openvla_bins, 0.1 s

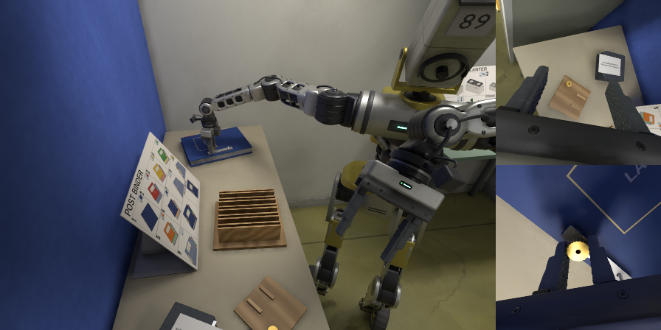R -167 -78 1261, 2 81 59, 22 -58 78, 24. L 189 123 438, -48 87 9, -86 -49 16, 70. Base. Camera 1540, -2 -81 -59

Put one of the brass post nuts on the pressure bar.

128 128 128 128 128 128 0 128 128 128 128 128 128 162 128 128 128
